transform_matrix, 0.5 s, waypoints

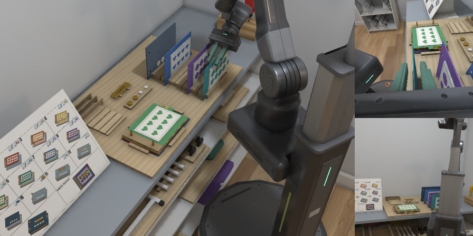R 345 79 962, -44 78 -44, 87 49 0, 22. Base. Camera -764 841 1961, 63 -35 -69, -49 -87 -1
matrix: -0.221 0.871 -0.439 0.345 0.385 0.492 0.781 0.079 0.896 0.003 -0.444 0.962; gripper: 0.022
base: 0.000 0.000 0.000

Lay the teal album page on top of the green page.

matrix: -0.222 0.871 -0.439 0.344 0.386 0.491 0.781 0.079 0.895 0.003 -0.445 0.961; gripper: 0.003
